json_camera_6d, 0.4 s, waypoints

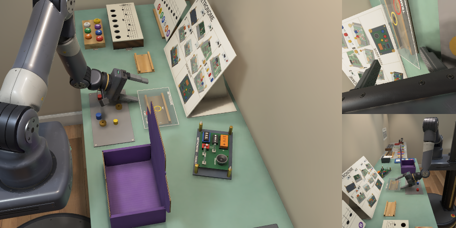R -115 -87 1478, 88 19 44, -43 69 58, 84. Base. Camera 1054, 3 -70 -71
{"arm": {"position": [-0.115, -0.087, 1.478], "rotation": [0.191, 0.703, -0.685, -0.435, 0.686, 0.584], "gripper": 0.084}, "base": [0.000, 0.000, 0.000]}

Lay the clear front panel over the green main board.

{"arm": {"position": [-0.106, -0.088, 1.479], "rotation": [0.190, 0.702, -0.686, -0.436, 0.686, 0.582], "gripper": 0.070}, "base": [0.000, 0.000, 0.000]}
